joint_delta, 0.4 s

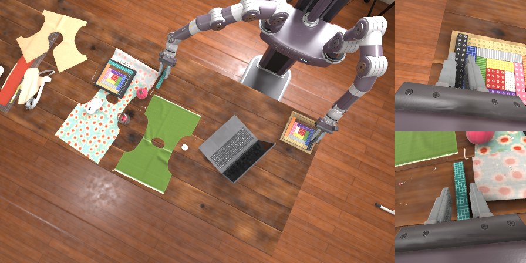R joints 56 74 22 30 -105 -46 -111, 548 -638 876, 83 2 -56, 2 -100 0, 35. L joints 30 10 76 76 140 37 15, 499 339 890, 78 0 -63, 0 -100 0, 20. Torso joints 723. Base. Camera 942 -194 2226, -13 -7 -99, -45 89 -1

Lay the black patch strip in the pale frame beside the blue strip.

R499499505498507504491465 L499501500499500499500515 B500500500
